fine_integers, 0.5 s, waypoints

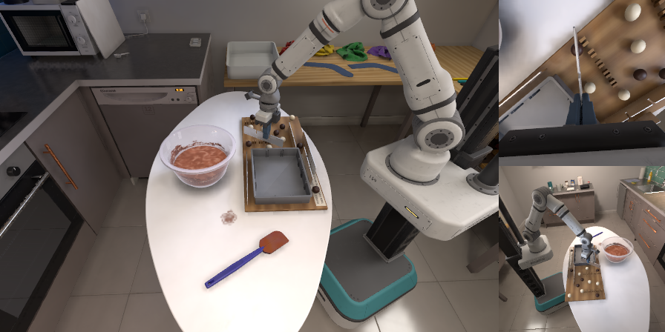R 406 -384 99, 0 -1 -100, -83 -55 0, 1. Base. Camera 818 307 688, -32 -65 -69, -90 43 1
40552,-38351,9870,27634,-14876,78,115,0,0,0

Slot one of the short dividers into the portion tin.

39605,-28939,9233,30619,-7149,-83,15,-10,0,-2
